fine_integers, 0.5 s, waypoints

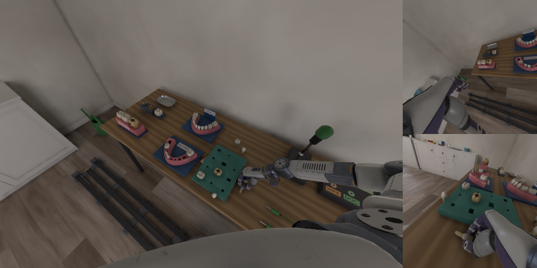R 346 -277 15, -28 30 -91, 73 68 0, 3, tips 15 34 124, 16 60 125, 6 44 68, -10 40 60, -21 40 55. L 372 457 498, 0 0 -100, -100 0 0, 96, tips 15 12 123, 21 -106 124, 4 -106 125, -13 -107 122, -28 -104 102. Base. Head -11 50. Camera 126 -15 744, 64 -12 -76, -19 -98 0
34631,-27698,1481,-10920,-25104,-2368,331,1534,3369,12401,1608,6008,12542,639,4391,6808,-984,4011,6045,-2100,3966,5490,37184,45695,49804,22199,-22224,7,9600,1501,1199,12308,2111,-10567,12423,398,-10620,12530,-1255,-10690,12154,-2815,-10437,10222,0,0,0,-1934,8665

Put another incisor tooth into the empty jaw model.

35109,-26922,3671,-10693,-25862,-1910,0,1573,3993,12227,1694,5359,12351,638,4392,6547,-982,4105,5796,-2110,4054,5256,37203,45695,49786,22192,-22229,1,9600,1501,1199,12308,2111,-10567,12423,398,-10620,12530,-1255,-10690,12154,-2815,-10437,10222,-11,-3,5,-1916,8663
